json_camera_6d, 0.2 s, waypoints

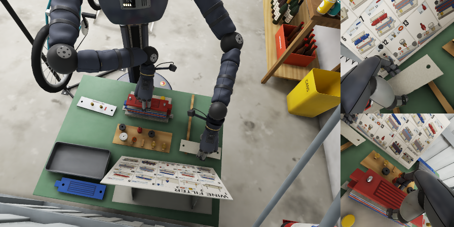R -101 -51 954, -8 44 90, -15 88 -45, 50, tips 15 13 125, 24 78 125, 6 79 125, -10 43 56, -22 42 51. L 140 163 948, -7 43 90, 19 -88 44, 50, tips 15 -14 125, 24 -79 125, 6 -79 125, -9 -40 60, -21 -39 54. Camera 1751, 8 -43 -90
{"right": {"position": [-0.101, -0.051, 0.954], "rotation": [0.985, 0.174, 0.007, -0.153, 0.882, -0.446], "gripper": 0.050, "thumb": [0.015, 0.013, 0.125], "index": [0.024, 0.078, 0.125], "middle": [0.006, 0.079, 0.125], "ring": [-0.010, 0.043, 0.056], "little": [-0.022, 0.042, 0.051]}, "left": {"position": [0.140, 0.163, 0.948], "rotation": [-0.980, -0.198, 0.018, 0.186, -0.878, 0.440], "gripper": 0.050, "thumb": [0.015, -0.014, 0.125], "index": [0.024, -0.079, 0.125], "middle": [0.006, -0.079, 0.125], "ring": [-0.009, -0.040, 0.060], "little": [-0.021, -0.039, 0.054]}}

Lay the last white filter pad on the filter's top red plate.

{"right": {"position": [-0.101, -0.049, 0.960], "rotation": [0.985, 0.174, 0.007, -0.153, 0.882, -0.445], "gripper": 0.036, "thumb": [0.017, 0.045, 0.117], "index": [0.023, 0.063, 0.122], "middle": [0.005, 0.063, 0.121], "ring": [-0.011, 0.042, 0.056], "little": [-0.021, 0.041, 0.052]}, "left": {"position": [0.141, 0.161, 0.943], "rotation": [-0.980, -0.199, 0.017, 0.186, -0.879, 0.440], "gripper": 0.036, "thumb": [0.017, -0.045, 0.117], "index": [0.023, -0.062, 0.123], "middle": [0.005, -0.063, 0.121], "ring": [-0.009, -0.040, 0.058], "little": [-0.021, -0.040, 0.053]}}
